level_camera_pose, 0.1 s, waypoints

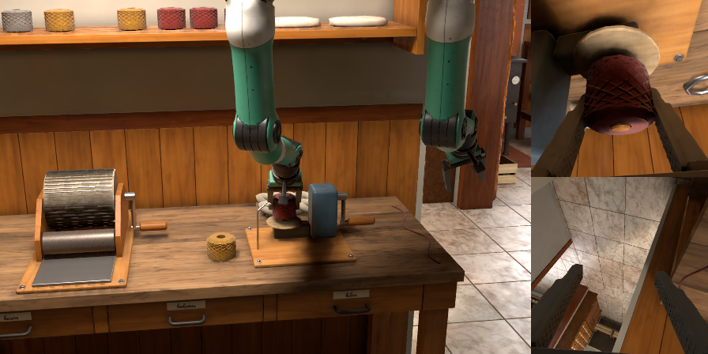R 533 580 1726, 25 80 54, -95 32 -4, 80. L 47 637 1704, -1 79 61, -100 0 -1, 59. Base. Camera 735, 0 31 95, 100 0 0
R633645682525580554405532496080 L512659676499579561400500499059 B500500500

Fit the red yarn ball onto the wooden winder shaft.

R633645682525581553405532496080 L512663676499579561400500498080 B500500499
